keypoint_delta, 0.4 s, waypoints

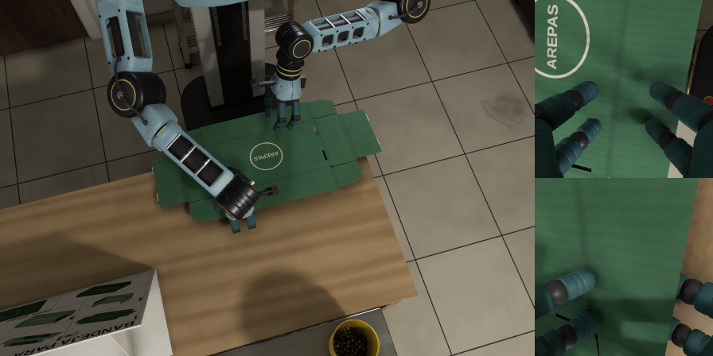R -76 1158 381, -8 96 28, 26 29 -92, 39, tips 19 -28 112, 19 28 112, -19 28 112, -19 -28 112. L 28 1145 598, -14 91 -40, -35 33 88, 40, tips 19 28 131, 19 -28 131, -19 -28 131, -19 28 131. Base. Camera 1165, 0 93 36, 100 0 0

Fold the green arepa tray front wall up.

R495501518506513478509501467t500499500i500501500m500501500r500500500 L501490500497502505501498495t500503500i500497500m500497500r500506500 B500500500
